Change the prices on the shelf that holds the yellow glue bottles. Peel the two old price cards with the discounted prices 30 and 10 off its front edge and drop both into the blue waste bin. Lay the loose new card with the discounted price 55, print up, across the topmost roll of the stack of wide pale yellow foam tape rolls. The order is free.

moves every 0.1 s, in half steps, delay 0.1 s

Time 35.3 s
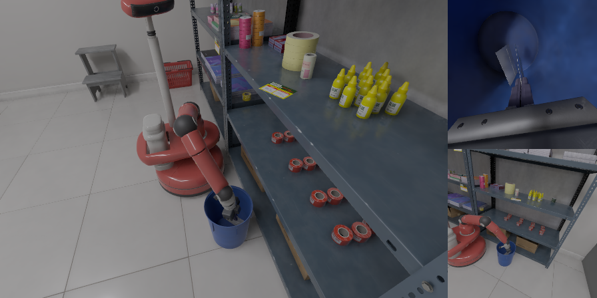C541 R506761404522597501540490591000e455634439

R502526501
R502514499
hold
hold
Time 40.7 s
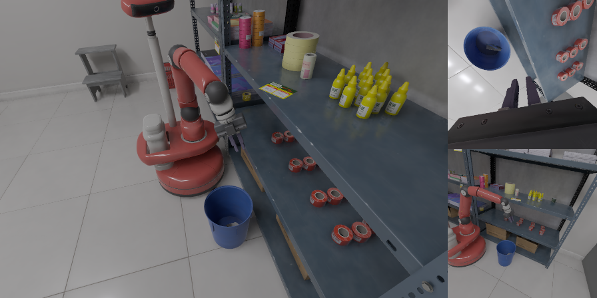C541 R511632407534591478594465499016e450576499

R522388523500534485500
R527390525500534485500
R529390527499536484500
R535394531499534484500
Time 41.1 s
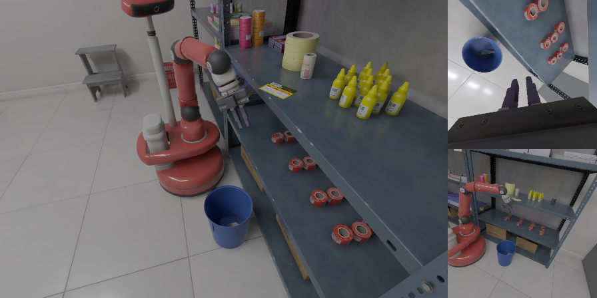C541 R516609412536588468586456476016e452575505

R542398535499534482500
R551406539499534482500
R561414542500532479500
R570432546499528477500
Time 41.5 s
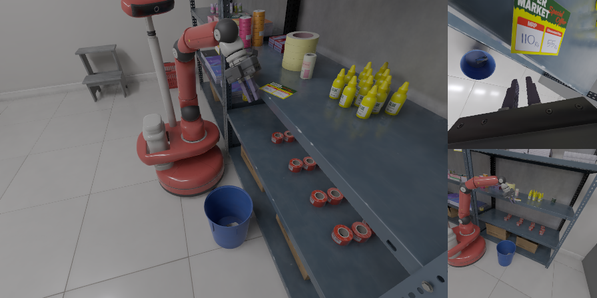C541 R526588420538582458571445457016e455575507

R577450548499524477500
R576470544501518481500e516502497
R565486535501514483500e513502494
R544496522501508489500
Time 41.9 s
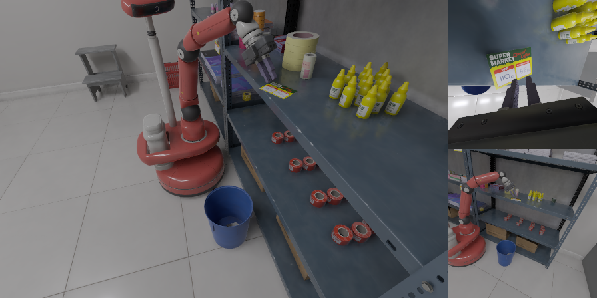C541 R542579429542577452555436446016e458575506

R527500515500502494500
R510500505
R501498504499500498500
hold
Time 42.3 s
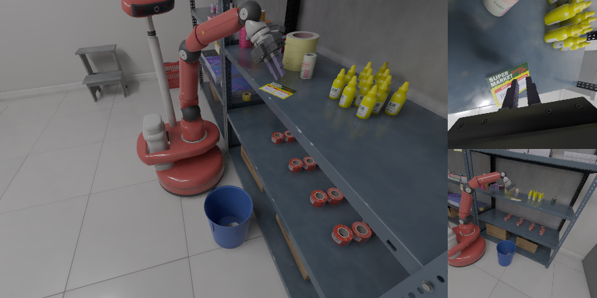C541 R547579431544575451550434445016e459575507

hold
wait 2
R498500499
hold
hold
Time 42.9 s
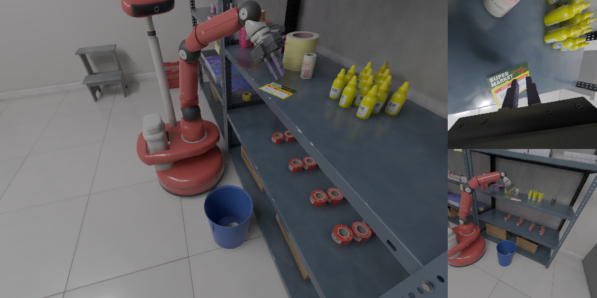C541 R547579431544575451550434445016e459575507

hold
R498504501
R498512501
R498522501
R498526499
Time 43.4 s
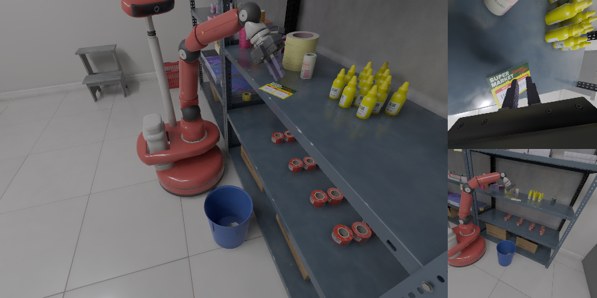C541 R547581431544575451550434445016e458575508

R498524499
R498520501
R497514503500496500500
R494506506500488500500
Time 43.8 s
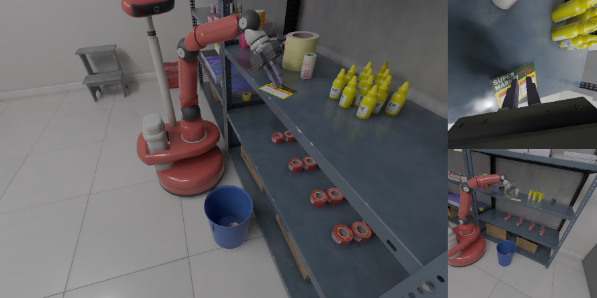C541 R547586431545574451550433445016e457574510

R491506511500476500500
R490508516501468502500
R487508519502464501500
R487506519502462501500
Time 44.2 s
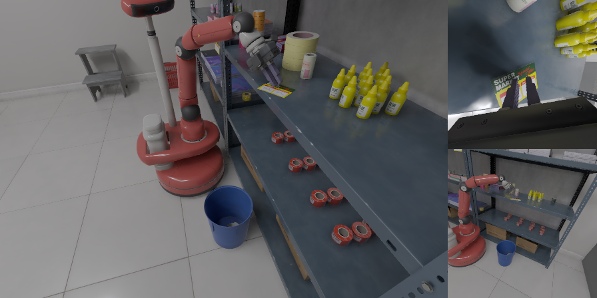C541 R545586433553574459559433455015e454573513

R485506519501460502500
R487506521501458502500
R487508521502460501500
R485508519502460501500
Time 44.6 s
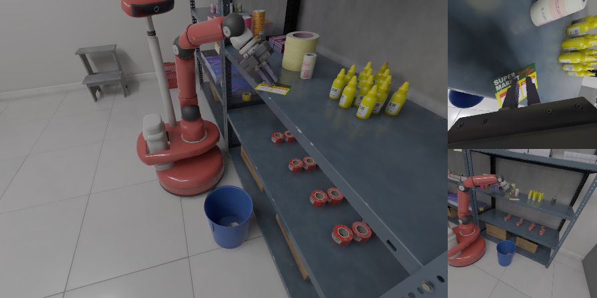C541 R542586437562574475569433474015e452573513

R485508519501460502500
R486508521501460502500
R486508521501460504500
R486508521503460503500
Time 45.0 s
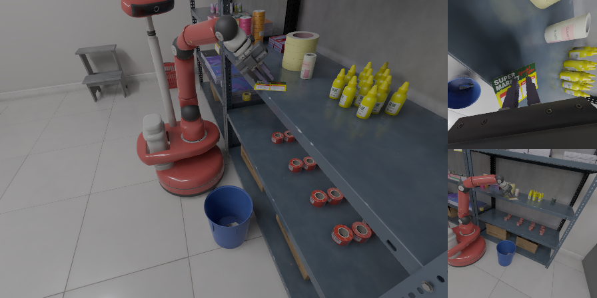C541 R539586442567574493574433494015e452573510

R485506519502460501500
R484506517501464502500
R488504514501474502500
R493500511502484499500
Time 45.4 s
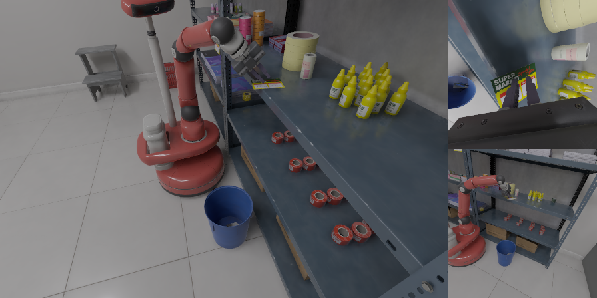C541 R536586445566574511573433513015e452574506

R492492507501492498500
R489484503502502493500
R483482505502512487500
R475488508503520482500
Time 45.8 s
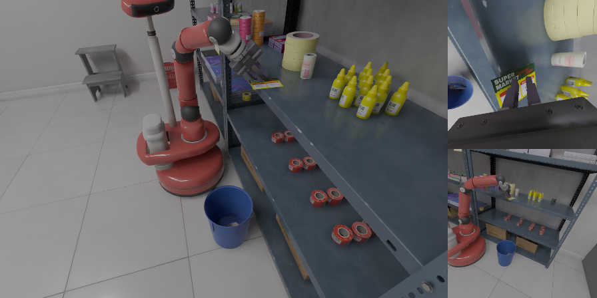C541 R534584446569572513570430514016e450574509

R469492509502526479500
R467494510501528475500
R467496510500526471500
R467496510499524469500e504502589
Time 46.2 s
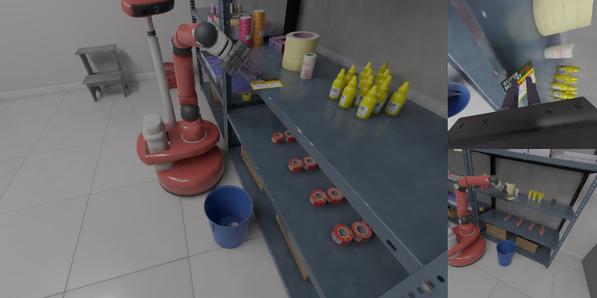C541 R528582448581559500559419501016e448572527

R467496510499520469500e508506581
R470498511496518468500
R471498509496516466500
R474500510494514466500
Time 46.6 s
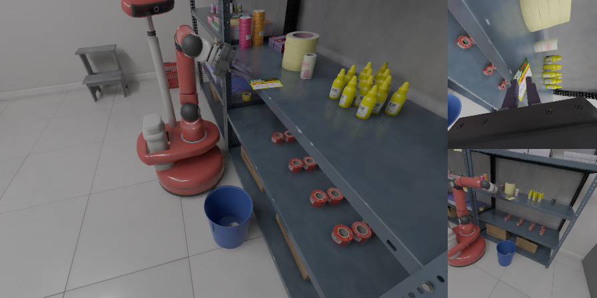C541 R521582450592538486537407495016e449573543

R477506507495510468500
R483514505495506468500
R490524501495502470500
R494528502494500475500
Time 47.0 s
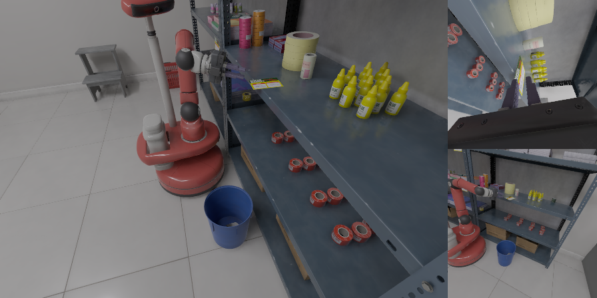C541 R516584452597514479514401497016e447575550

R496524499496500480500
R498518499498500486500
hold
hold
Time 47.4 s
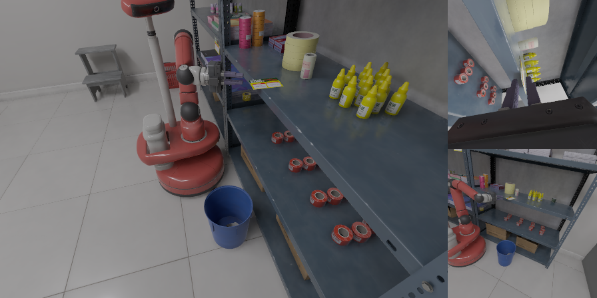C541 R516588452598500479500400500016e447575549

hold
hold
hold
R504502499
hold
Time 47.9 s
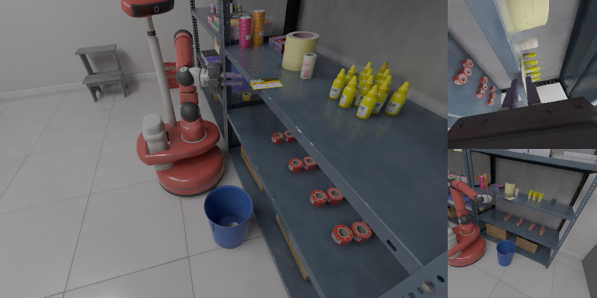C541 R516588452598500479500400500016e447575549

hold
R500500500
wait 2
R506500498
R511500497
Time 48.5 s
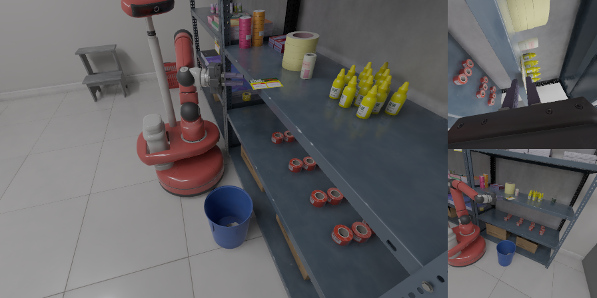C541 R516588452598500479500400500016e447575549

R519500494
R525500492e507496489
R529500491
R527500492
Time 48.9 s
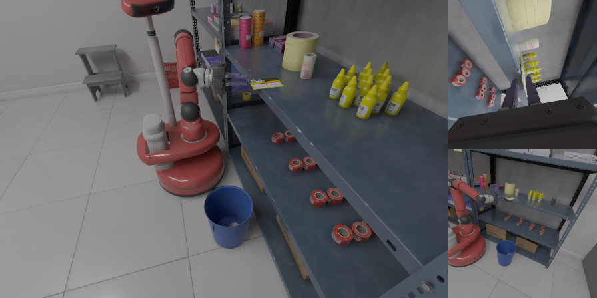C541 R521588450598501479501400500016e447574547

R522498496
R513498496
R506500498
hold
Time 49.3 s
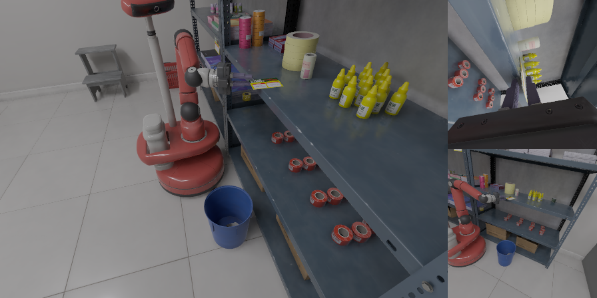C541 R524588449598500479500400500016e447573545

hold
hold
R499500498500500500497
R501500498500500500496
hold
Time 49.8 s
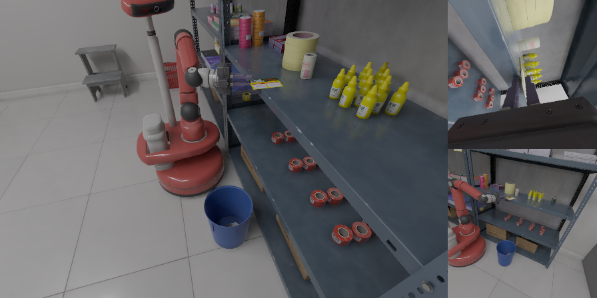C541 R524588449598500479500400500012e447573545

R500500500500500500497
hold
R500500500500500500497
hold
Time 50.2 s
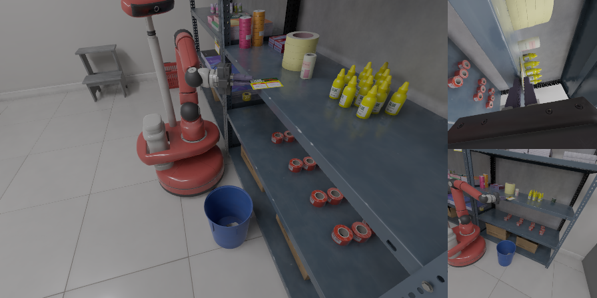C541 R524588449598500479500400500001e447573545

R500500500500500500497
R500496500499500498500
R500492500
R500486500499500496500
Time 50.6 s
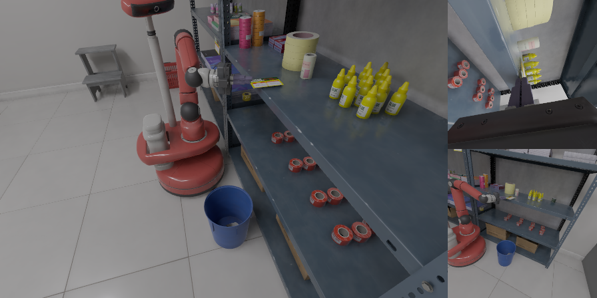C541 R524588449598500479500400500001e447573545

R499478498498500494500
R498466499498500492500
R498456501499500490500
R500452500499500490500
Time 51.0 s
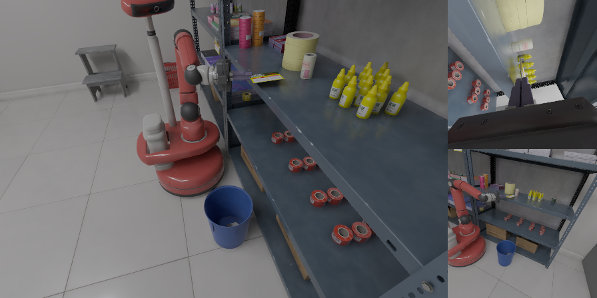C541 R524581449598494479494400501001e447574546

R500450500497500490500
R498456499498500492500
R498466499498500494500e505502503
R500482500
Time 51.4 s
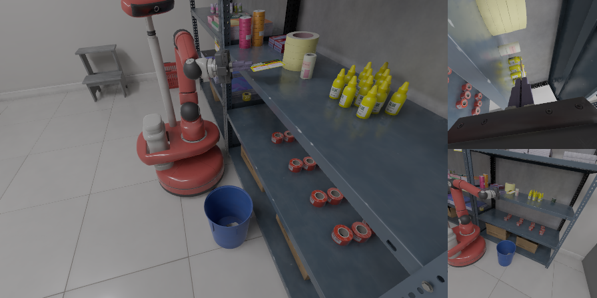C541 R524572449597488479489401503001e447574546

R500492500
hold
hold
hold
R505492503502498499500
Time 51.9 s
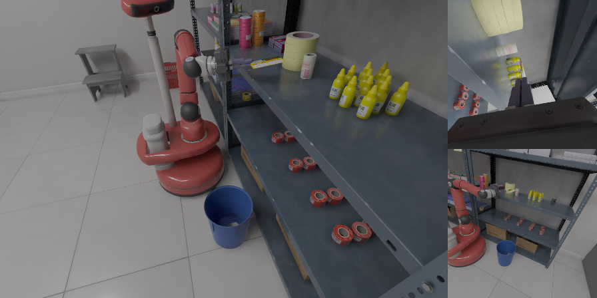C541 R524571449597488479488401503001e447574546

R511478509500496500500
R522462518500492500500
R532448530501488502500
R546436540501484502500
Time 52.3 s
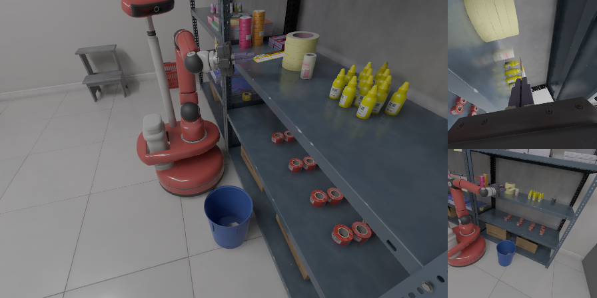C541 R528564453598489485489401502001e447574546

R555432550499482502500
R562438561501480502500e505498490
R568448567501478502500e507498488
R572462572501476502500e503496482
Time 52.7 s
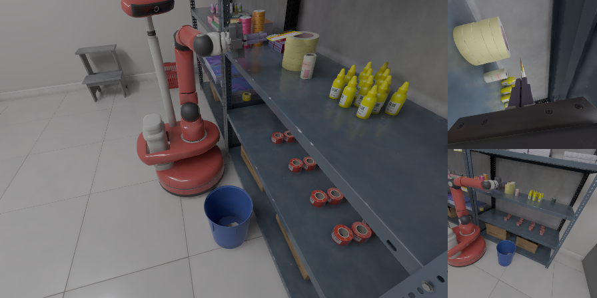C541 R541551465600491499491400500001e447573543

R574474572501476502500e501496477
R569490569499476502500e503496476
R560504559499478502500
R542518544501484502500
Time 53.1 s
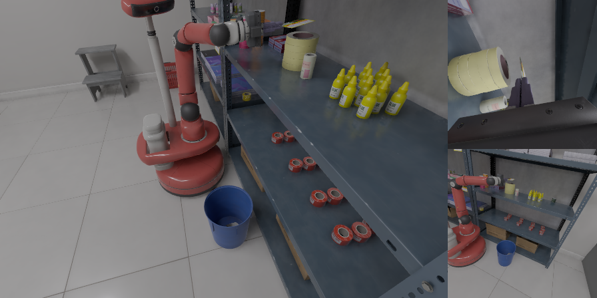C541 R556548480598493516493400499001e448572538

R527528527501488502500
R512532513499494504500
R505534503498498507500
R500528500498500507500
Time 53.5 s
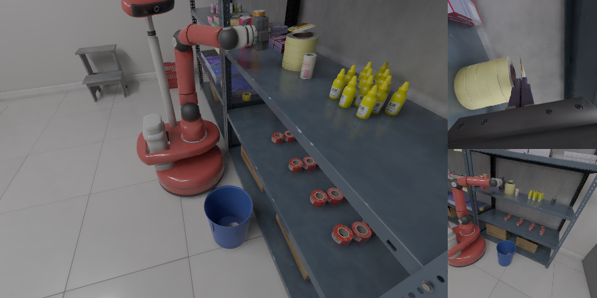C541 R560555484598496521496400499001e448572537

R498522499498500507500
R498514499
R500508500499500504500
hold
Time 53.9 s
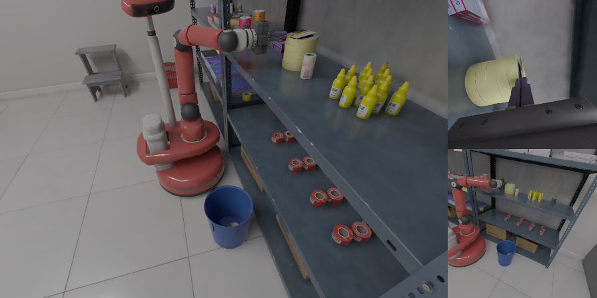C541 R560558484598500521500400500001e447572537

hold
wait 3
R498498499
hold
R498498499
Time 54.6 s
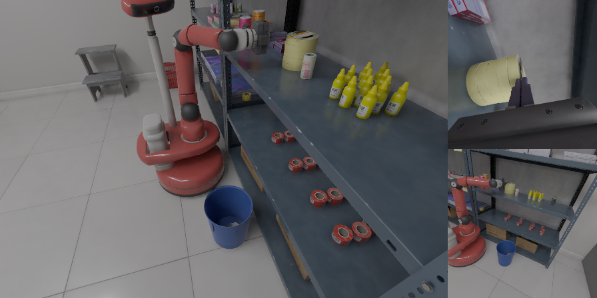C541 R560558484598500521500400500001e447572537

hold
hold
R498500501500500500515
hold
hold
